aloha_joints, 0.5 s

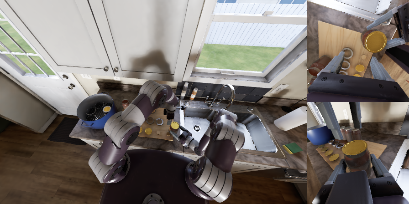R joints 28 76 27 109 -68 -86 -30, 381 -126 116, 68 68 -25, 71 -71 0, 75. L joints -34 42 21 83 0 34 128, 430 -61 187, 0 0 -100, -100 -7 0, 78. Torso joints 939. Base. Camera 19 7 899, 62 8 -78, 12 -99 0
[-0.594, 0.727, 0.358, 1.457, -0.001, 0.598, 2.239, 0.83, 0.486, 1.320, 0.478, 1.895, -1.184, -1.504, -0.525, 0.79, 0.939, 0.000, 0.000, 0.000]

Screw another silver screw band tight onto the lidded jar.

[-0.425, 0.881, 0.386, 1.358, -0.005, 0.509, 2.344, 0.86, 0.493, 1.322, 0.478, 1.894, -1.194, -1.508, -0.527, 0.68, 0.940, 0.000, 0.000, 0.000]
